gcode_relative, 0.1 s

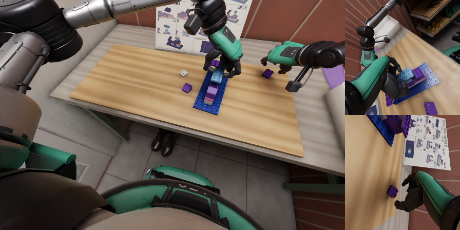R 638 -258 62, 50 -33 -80, 56 83 0, 32, tips 15 14 124, 15 79 125, 6 43 74, -10 40 66, -21 39 59. L 478 -35 124, 1 6 -100, 16 99 6, 16, tips 17 -26 106, 17 -68 108, 7 -45 65, -10 -42 57, -21 -42 52. Base. Camera 142 19 419, 46 16 -87, 25 -97 -4

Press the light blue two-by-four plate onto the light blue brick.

T2 G91 G1 X-0.1 Y0.1 Z-1.3 A0.0 B0.0 C0.0 S0.1
